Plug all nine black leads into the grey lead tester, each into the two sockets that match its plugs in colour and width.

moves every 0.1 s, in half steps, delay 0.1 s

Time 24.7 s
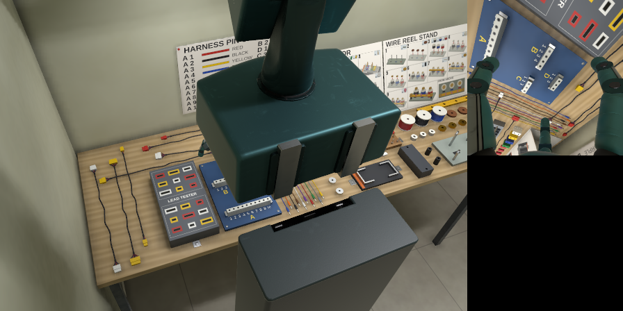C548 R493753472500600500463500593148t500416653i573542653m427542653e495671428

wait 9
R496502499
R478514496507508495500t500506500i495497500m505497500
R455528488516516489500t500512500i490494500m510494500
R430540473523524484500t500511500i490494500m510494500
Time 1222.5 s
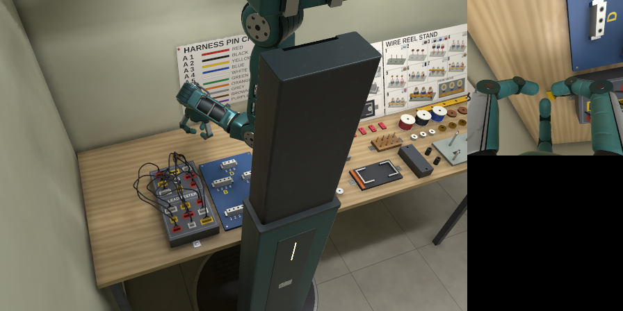C548 R469763509496600502461500408022t500480637i517510636m484509637e517702451

hold
hold
R488498498503486505500t500498500i502501500m497502500
R474498497506470511500t500492500i507504500m493504500
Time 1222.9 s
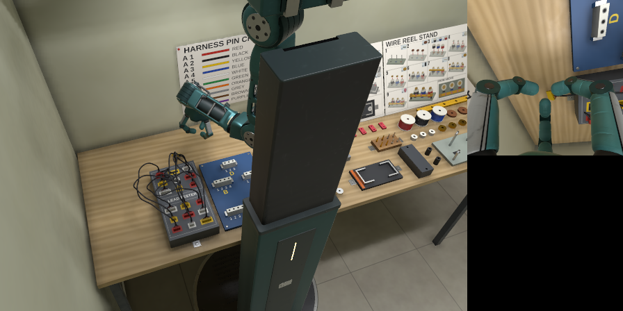C548 R468763509495600502463500407022t500480637i517510636m484509637e517702451

R462496495507458516500t500490500i509505500m491505500
R456494494509448520500
R455498488511444520500
R457502480512442521500
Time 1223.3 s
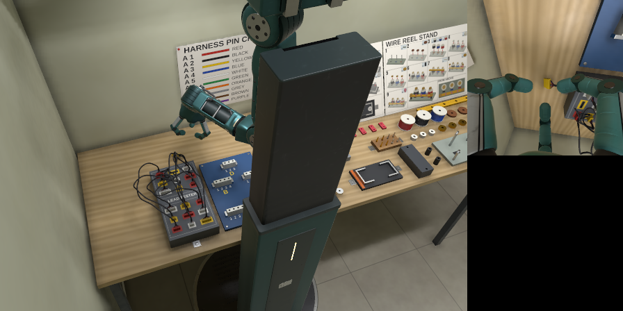C548 R460762508482598504497503400041t500471637i525514636m475514637e520702448

R461506470512442523500
R465508467510446522500
R474504475509460516500
R482502487506476511500
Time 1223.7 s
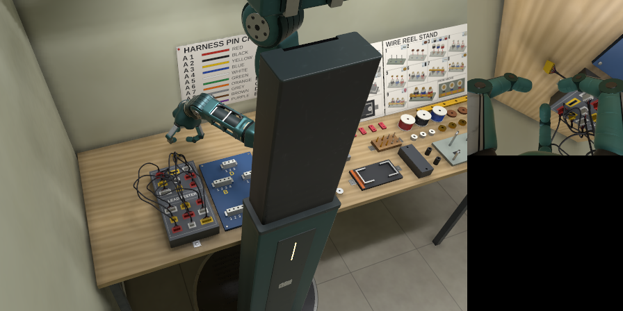C548 R451763502467594501536514408043t500470637i526515637m474515637e526701443

hold
R498502498500496502500
hold
hold
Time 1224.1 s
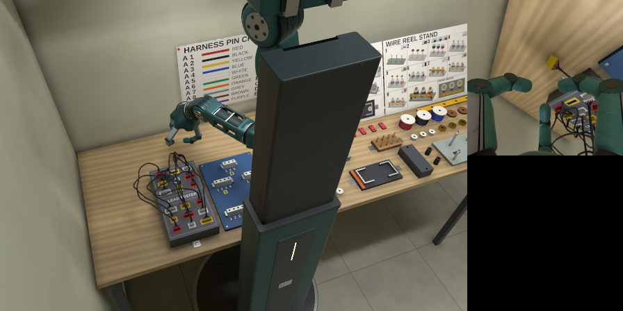C548 R449763500464593501542517411043t500470637i526515637m474515637e527701442

hold
R500510500e500510500
R500526500e500526500
R500538502e500538500
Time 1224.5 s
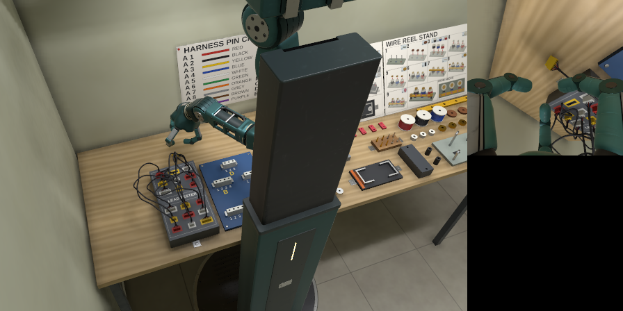C548 R449765500464593500542517411043t500470637i526515637m474515637e527702442

R500538502e500540500
R500528500e502530498
hold
hold
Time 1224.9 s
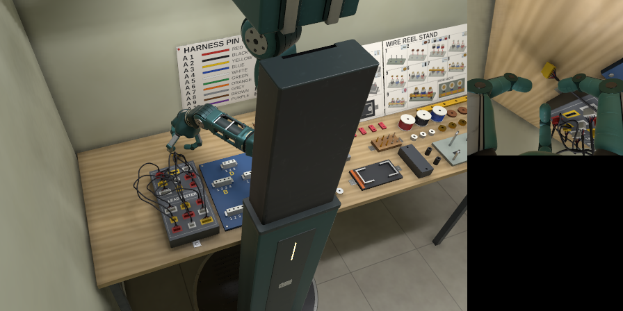C548 R449772500464593500542517411043t500470637i526515637m474515637e527710442

hold
hold
R498506502
R490530508502502500500
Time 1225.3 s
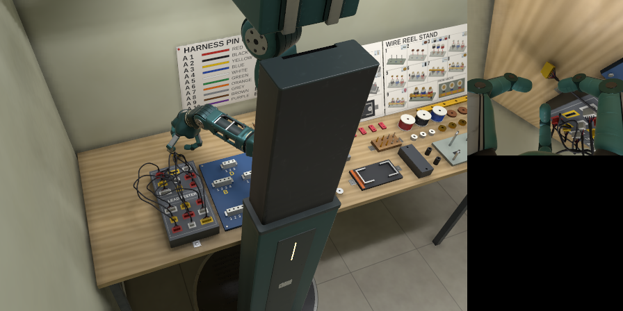C548 R449772500464593501542517411043t500470637i526515637m474515637e527710442

R485554516
R483556515502502500500
R486546512
R493528505
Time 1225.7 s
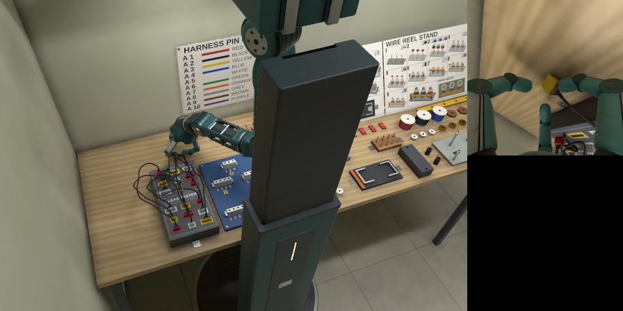C548 R446782503464593502541518411043t500470637i526515637m474515637e523710445

R500514502
R502508500
hold
hold
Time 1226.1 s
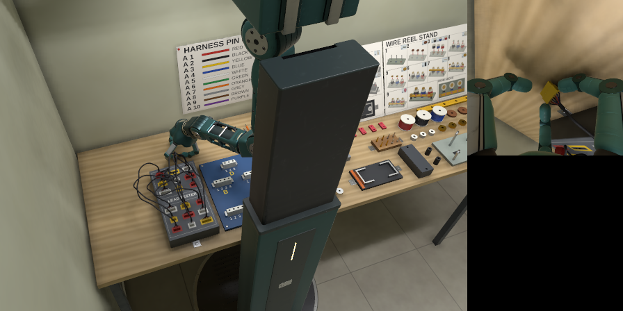C548 R446785504463593502541518411043t500470637i526515637m474515637e521710447

hold
Rt500507500i495497500m505497500
Rt500512500i490494500m510494500
Rt500512500i490494500m511494500
Rt500509500i500500499m500500499
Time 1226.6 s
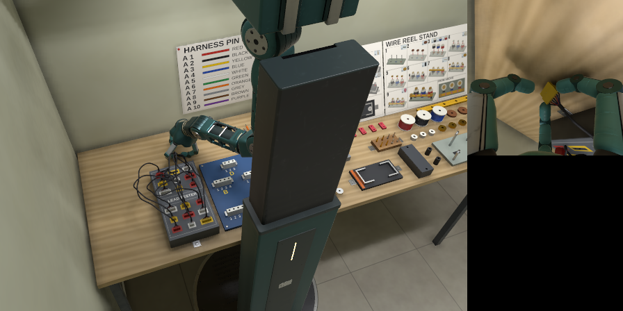C548 R446785504463593502541518411033t500477637i522513637m478513637e521710447

R500502500t500499500i497498498m503498498
Rt500497497i492495494m508495494
Rt500502495i485491491m515491491
Rt500509492i479488485m521488485
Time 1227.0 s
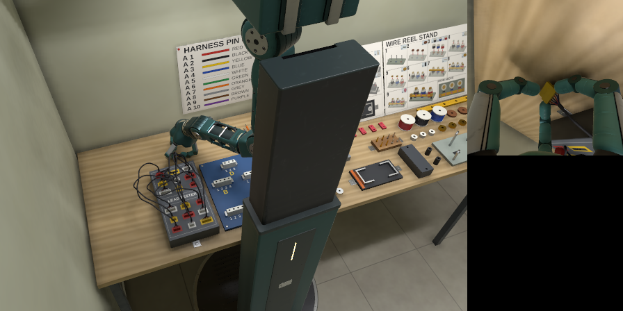C548 R446786504463593502541518411028t500481636i521512637m479512637e521710447

Rt500509494i479488484m522488484
Rt500505497
Rt500501500
hold
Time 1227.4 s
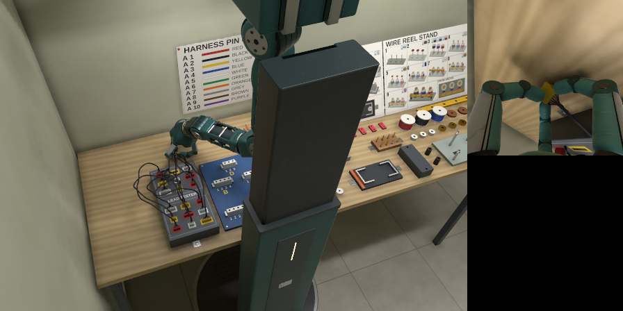C548 R446786504463593502541518411021t500490629i520511636m480512637e521710447

hold
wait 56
R500494500
R500486500
R500476500
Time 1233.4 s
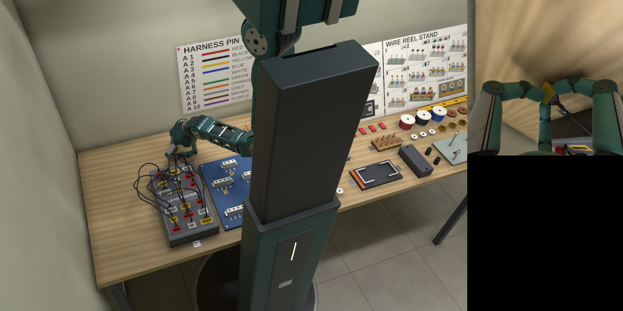C548 R446785504463593502541518411021t500490629i520511636m480512637e521710447

R500470500
R500478500
hold
hold
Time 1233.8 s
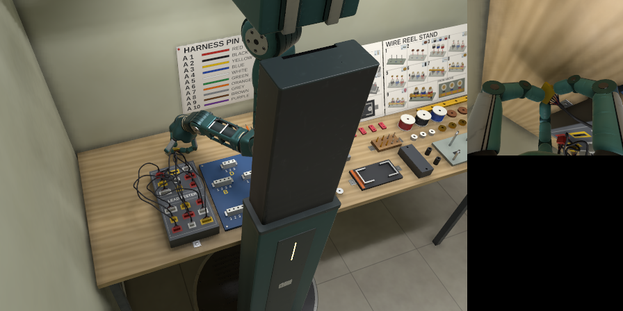C548 R446780504463593502541518411021t500490629i520511636m480512637e522710446

hold
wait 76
R497498504499498492500
R495494505499494482500
R490484508496490469500
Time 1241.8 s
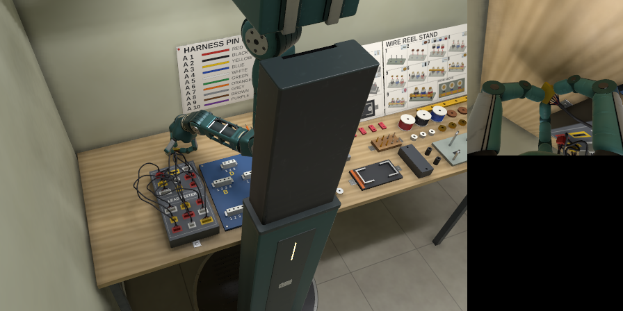C548 R446780504466594502542517411021t500490629i520511636m480512637e522710447

R488472508491488458500
R487458502486490457500
R489448494479496460500
R490442486472504466500
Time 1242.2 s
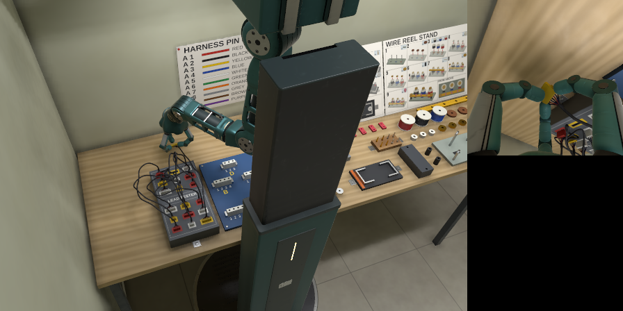C548 R444774505492600494551499414021t500490629i520511636m480512637e511710455

R490438478466514473500
R492444464465520479500i480488485
R498454453469520482500
R504474444474520487500
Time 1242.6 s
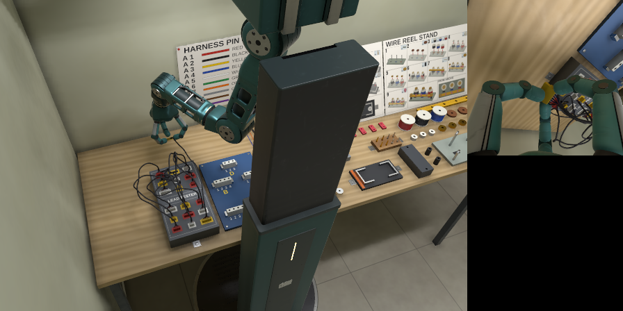C548 R443762499510595472541470414021t500490629i520511636m480512637e498707463

R507496438481518492500
R511520439492512497500
R512536445500506498500
R515546452504504501500
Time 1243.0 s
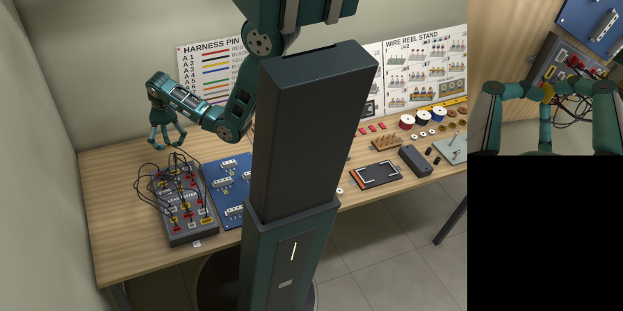C548 R444760486512590458528456414021t500490629i520511636m480512637e498708461

R514550458508502503500
R512538470
R507522483504500503500t500503500i477487485m523487484
R503512492
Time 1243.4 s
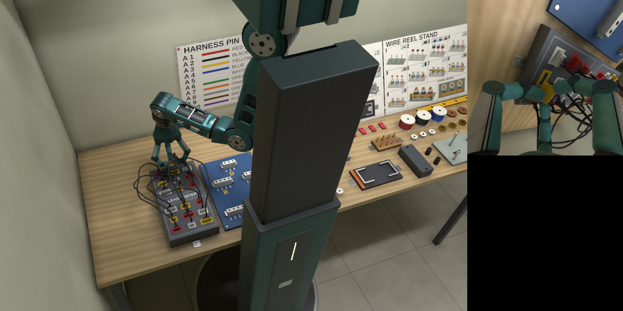C548 R447770477511592461527460412021t500490629i520511636m480511637e505710456

Ri477487484
Rt500502500i476486483m524486483
hold
hold
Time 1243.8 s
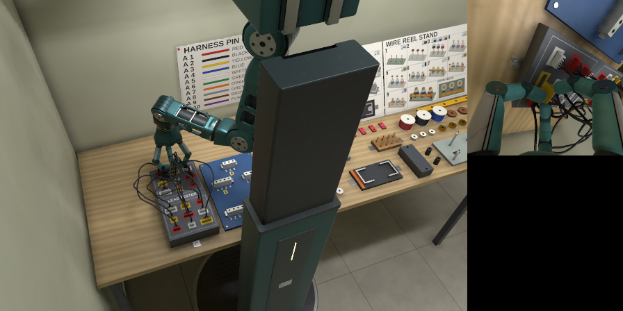C548 R447771476510592462527461412018t500493629i520511637m480511637e506710455

Rt500501500i475486483m525486482
hold
Ri475485482
Rt500503499i484491489m515491489
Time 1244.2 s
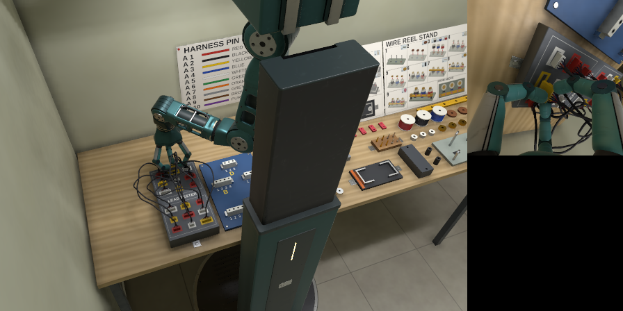C548 R447771476510592462527461412002t500495629i510506632m491505632e506710455

Rt500503499i487493492m513493492
Rt500501501i490494495m510494495
Rt500500501i491495496m509495496
Rt500494505i502501503m497502503
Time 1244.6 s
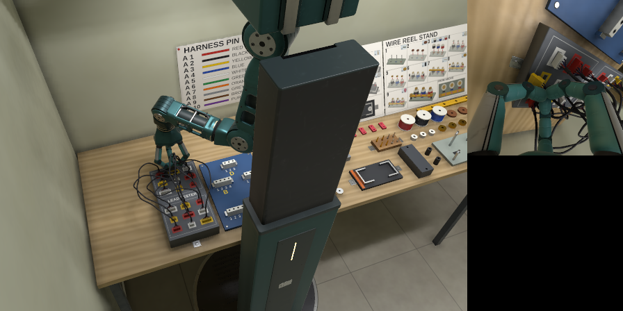C548 R447771476510592462527461412001t500494632i509505634m492505634e506710455

Ri503502502
hold
hold
Ri500500499
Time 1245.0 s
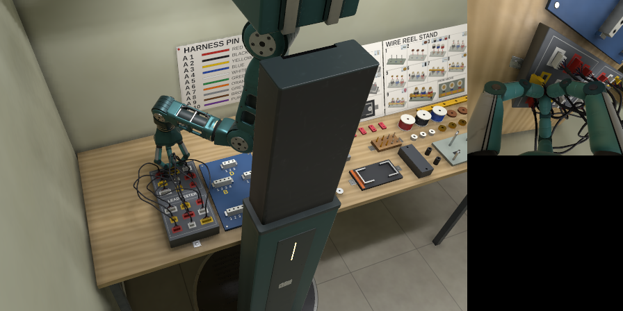C548 R447771476510592462527461412008t500488636i511506637m489506637e506710455

Rm501500500
Ri499500500
hold
hold
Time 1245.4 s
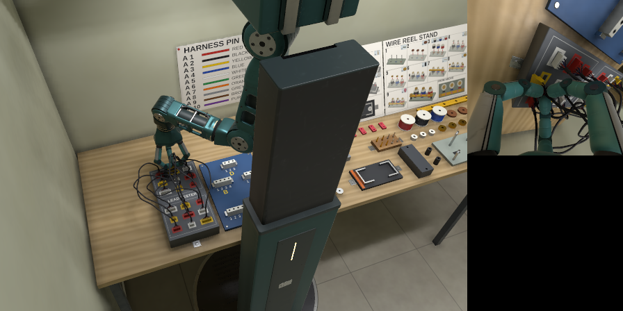C548 R447771476510592462527461412008t500488637i511506636m489506637e506710455

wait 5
Rt500501500i499499500m501499500
Rt500505500i495497500m505497500
Rm501500500
Rt500503497i495497496m505497496
Rt500508494i488493490m513493490
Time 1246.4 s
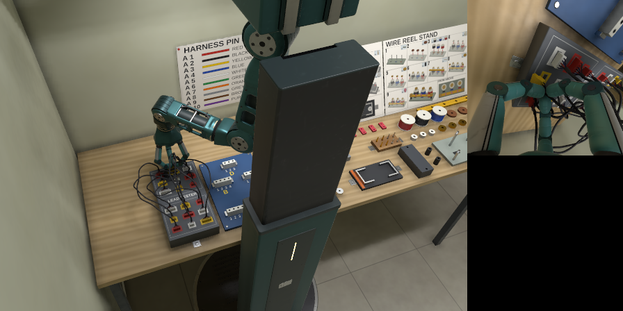C548 R447771476510592462527461412005t500491637i509505638m490506638e506710455

Rt500509493i486492488m516491488
Rt500507496i487493490m514492490
R500500500t500505497i488493491m512493491
R500498500t500504498i489494492m511493492
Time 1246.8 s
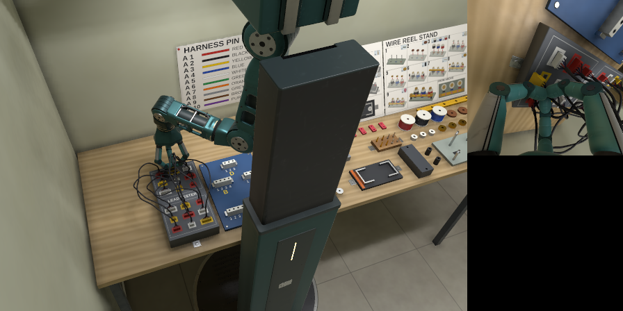C548 R447771476510592462527461412001t500494634i509505637m491505637e506710455

R500496500t500502499i493496494m508495494
R500494500i492495494
Rt500503498m509495493
Ri491495493m510494493
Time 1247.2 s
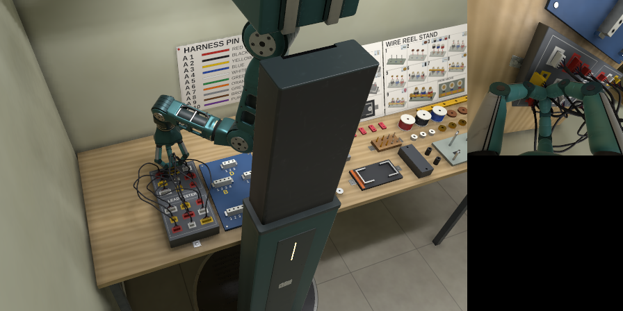C548 R447770476510592462527461412001t500494635i509505637m491505637e506710455

Ri490494492m510494492
Rt500504497i489494492m511494492
Rt500505497i489493491m512493491
R498498500496498497500t500505496i488493490m512493490
R498494498491496494500t500506496m513493490
R501492494485496493500i487493490
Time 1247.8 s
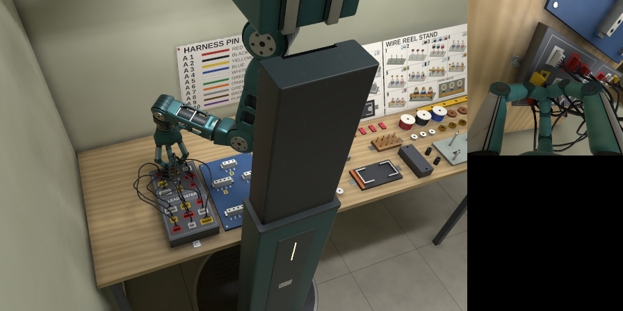C548 R447770476511592461527460413001t500494635i509505637m491505637e506710455

R501494492481498492500
R501496492479500492500
R503498494479500492500
R503502496483500493500
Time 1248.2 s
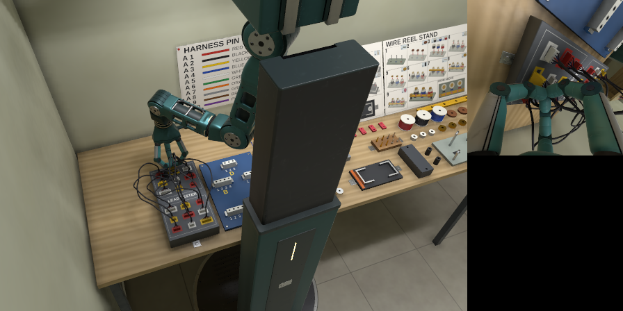C548 R448768474516585450526447419000t500494635i509505637m491505638e501709458

R500504498489500496500
R500502498494500499500
hold
hold
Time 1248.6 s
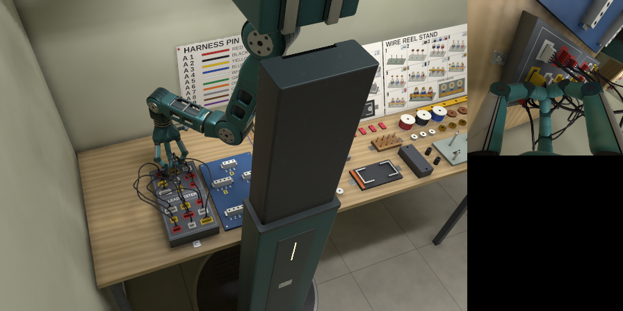C548 R448769473519579442524439425000t500495635i509505637m491505638e498708461

R500504498500496498500
R500506498501492496500
R498506500
R500506500
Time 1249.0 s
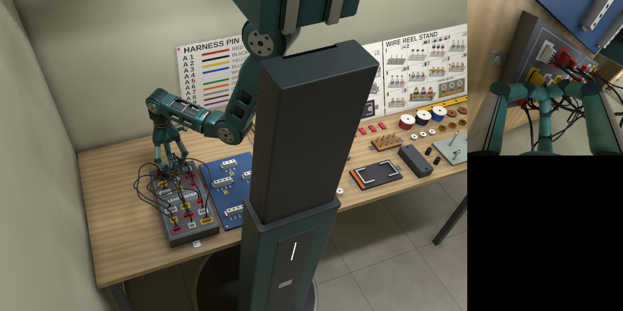C548 R448769473522579443526439425000t500495635i509505637m491505638e498708461

R500506500
R500506500
Rt500507495i486492488m514492488
Rt500508494i484491487m516491487
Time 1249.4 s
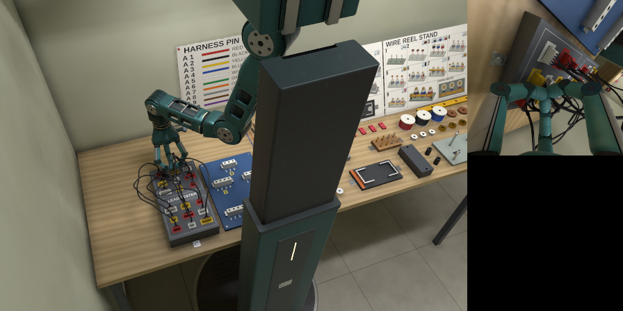C548 R448770473522579443526439425000t500495635i509505637m491505637e497707461

Rt500509493i483490485m517490485
Rt500507495i485491488m515491488
Rt500505497i488493491m512493491
R499502504496500497500t500502498i492495494m508495494
R497502508492500497500t500501499i493496495m507496495
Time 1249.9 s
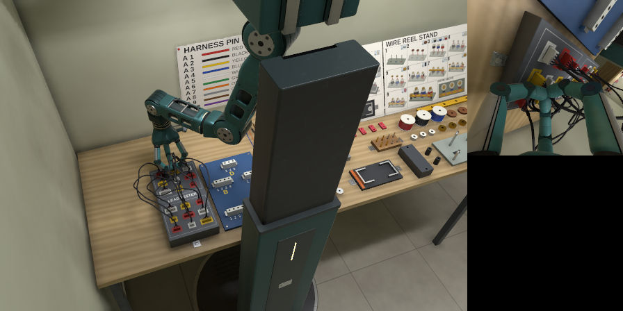C548 R448770473522579443526438426000t500495635i509505637m491505637e497707461

R496504509492500499500
R497504508494500499500t500503498i491495494m509495494
R499504506i490495493m509495493
R499506504t500504498i490494493m510494493
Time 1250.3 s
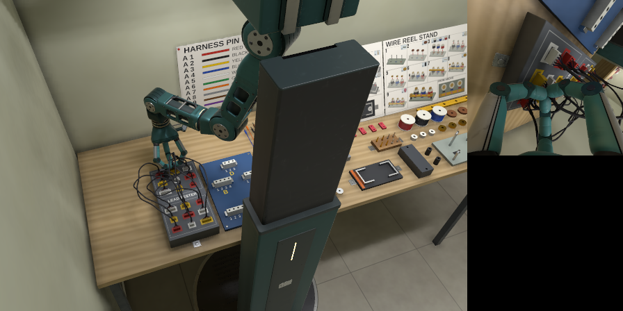C548 R447770474524575439525434429001t500494635i509505637m491505638e494706464

R500508502t500504497i489494492m511494492
R500510502
Rt500505496i488493491m512493491
R500510500i487493490m513493490
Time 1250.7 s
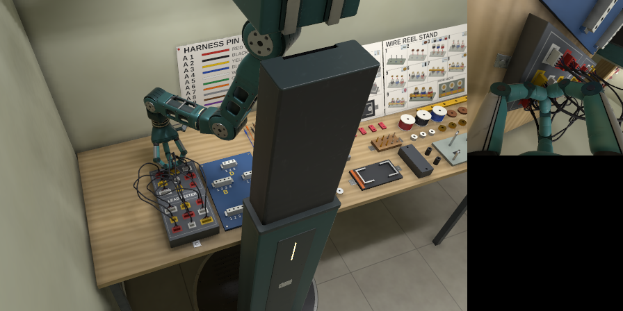C548 R447771475524575439525434429001t500495635i509505637m491505637e494706464

Ri488493491m512493491
Rt500502498i491495494m509495494
Rt500500499i493496496m507496496
hold
R500508498502500500500t500501499
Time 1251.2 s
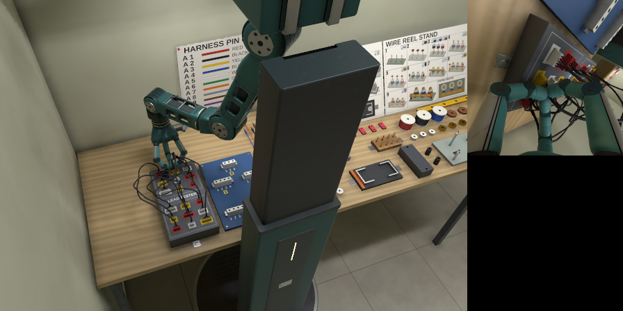C548 R447771475524575439525434429001t500494635i509505637m491505637e494706464

R502508498510500502500
R502508498517500505500
R502510498521500508500
R503512496521500508500
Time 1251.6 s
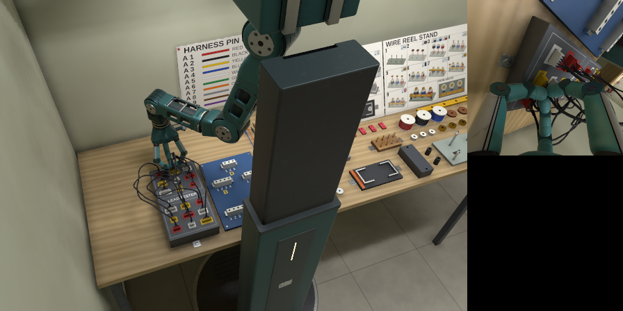C548 R447771475521581445527441424002t500494635i510505637m491505637e496707462

R503516496521500506500
R502518498519500506500t500502499i492495495m508495495
R500514498513500504500i491495494m509495494
R500516498509500504500t500502499i490494494m510494494
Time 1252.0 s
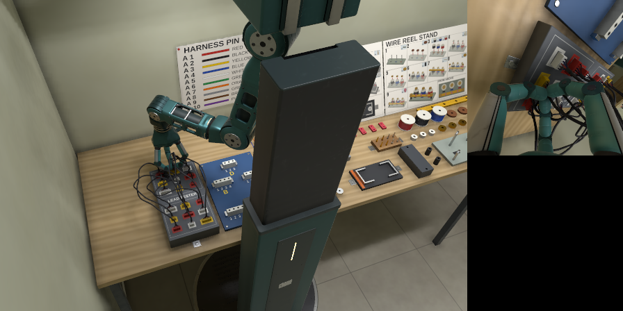C548 R447772475517589458530454416002t500495635i510506637m491505637e501709458

R500518498508500501500t500501500i492496496m507496496
R500520500506500501500
R500520500
hold
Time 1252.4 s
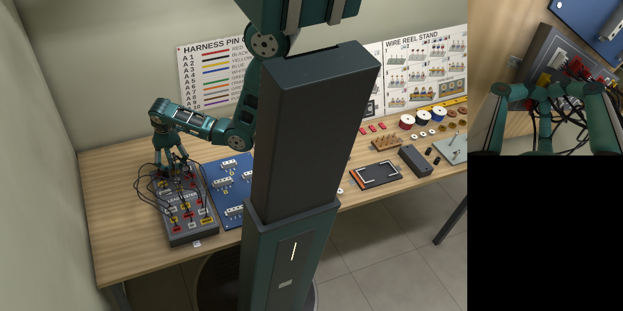C548 R447773475515591462531459414002t500495634i510506636m490506636e504709456

hold
R500516500t500499500i493496497m506496497
R500514500t500494501i498499499m501499499
R500510500t500488502i504502500m495503500
R500506500t500487502i506504501m493504501
R500502500i507504501m493504501
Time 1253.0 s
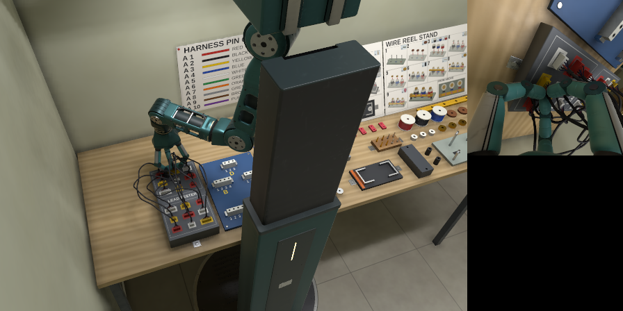C548 R447773475515591462531459414008t500489636i511506636m489506635e504709456

R500496500
R502494500i504502500m499501500
hold
R500498500
